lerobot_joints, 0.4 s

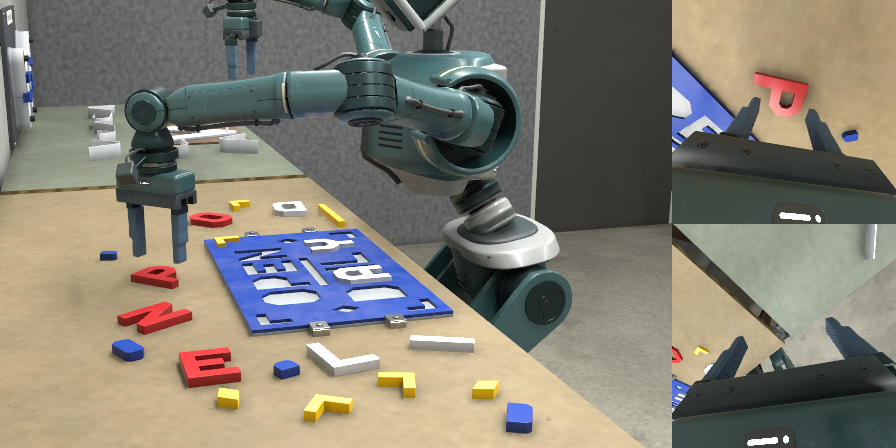R joints 21 122 -2 100 -57 103 -142, 301 -474 230, 0 0 -100, -51 -86 0, 110. L joints 110 39 -116 67 -70 84 -110, 571 302 42, 0 -1 -100, 72 -70 0, 64. Torso joints 244. Base. Camera 683 1656 422, -26 -93 -25, -96 27 0
{"right_j1.pos": 20.6, "right_j2.pos": 121.6, "right_j3.pos": -2.3, "right_j4.pos": 99.8, "right_j5.pos": -56.6, "right_j6.pos": 103.4, "right_j7.pos": -142.3, "right_grip.pos": 100, "left_j1.pos": 109.8, "left_j2.pos": 38.6, "left_j3.pos": -116.4, "left_j4.pos": 67.4, "left_j5.pos": -70.1, "left_j6.pos": 83.8, "left_j7.pos": -110.2, "left_grip.pos": 58, "t1.pos": 244.3, "forward.pos": 0.0, "left.pos": 0.0, "turn_left.pos": 0.0}

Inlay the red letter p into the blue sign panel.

{"right_j1.pos": 20.5, "right_j2.pos": 121.6, "right_j3.pos": -2.3, "right_j4.pos": 99.7, "right_j5.pos": -56.6, "right_j6.pos": 103.4, "right_j7.pos": -142.3, "right_grip.pos": 100, "left_j1.pos": 109.0, "left_j2.pos": 37.9, "left_j3.pos": -116.4, "left_j4.pos": 66.3, "left_j5.pos": -70.3, "left_j6.pos": 83.2, "left_j7.pos": -110.1, "left_grip.pos": 58, "t1.pos": 244.3, "forward.pos": -0.1, "left.pos": 0.1, "turn_left.pos": 0.0}
